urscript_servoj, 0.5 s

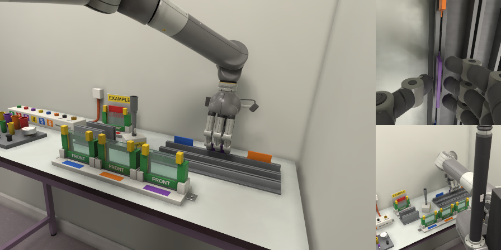R joints -28 75 -57 67 34 84 112, 730 -4 58, -8 -2 -100, -95 -29 8, 14, tips 0 -19 176, 30 17 178, 0 17 178, -30 18 178. Torso joints 821. Camera 120 -325 328, 76 58 -30, 62 -78 7
servoj([-0.4935, 1.3071, -0.9963, 1.1746, 0.5872, 1.4626, 1.9498])
rq_move(232)
set_thumb([0.000, -0.019, 0.176])
set_index([0.030, 0.017, 0.178])
set_middle([0.000, 0.017, 0.178])
set_ring([-0.030, 0.018, 0.178])
set_torso([0.821])

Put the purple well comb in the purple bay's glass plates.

servoj([-0.4915, 1.3133, -0.9933, 1.1717, 0.5930, 1.4559, 1.9519])
rq_move(248)
set_thumb([0.000, -0.014, 0.176])
set_index([0.030, 0.012, 0.178])
set_middle([0.000, 0.012, 0.178])
set_ring([-0.030, 0.013, 0.178])
